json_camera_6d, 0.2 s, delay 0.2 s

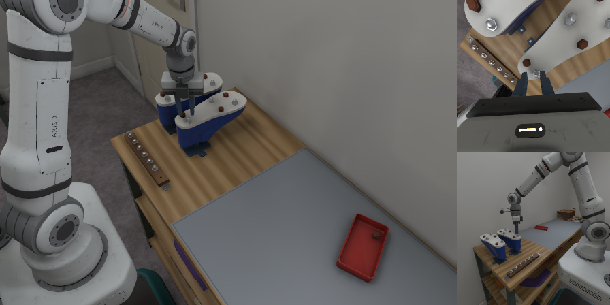R -127 -125 980, -1 69 73, 100 -1 2, 25. Base. Camera 810, 2 -69 -73
{"arm": {"position": [-0.127, -0.125, 0.980], "rotation": [-0.021, -0.727, 0.686, 1.000, -0.006, 0.024], "gripper": 0.025}, "base": [0.000, 0.000, 0.000]}

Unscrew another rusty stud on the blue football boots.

{"arm": {"position": [-0.142, -0.140, 0.996], "rotation": [-0.099, -0.725, 0.681, 0.995, -0.063, 0.078], "gripper": 0.025}, "base": [0.000, 0.000, 0.000]}
